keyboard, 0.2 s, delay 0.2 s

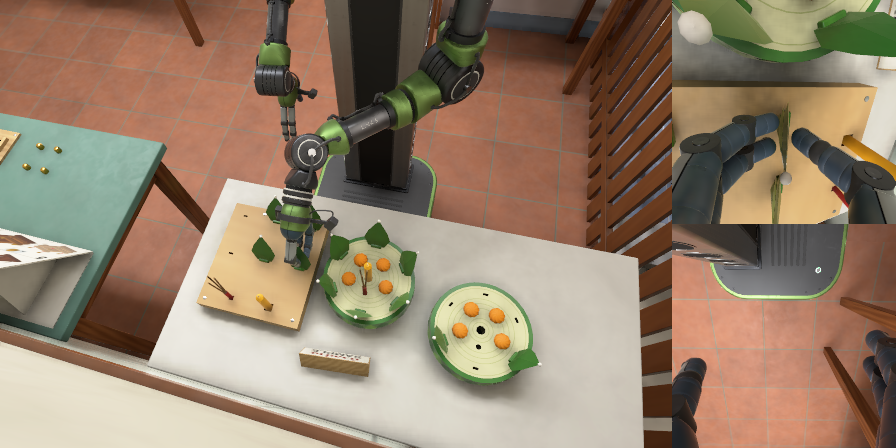R -210 972 821, 0 100 1, -16 1 -99, 126, tips 0 -75 146, 12 74 147, -12 74 147. L -156 840 322, -9 93 -36, -25 -37 -89, 11, tips 0 15 145, 12 -13 147, -12 -13 147. Base. Camera 1713, -8 90 43, 100 9 0

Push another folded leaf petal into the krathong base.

L> x11 index 0 1 0 middle 0 3 0
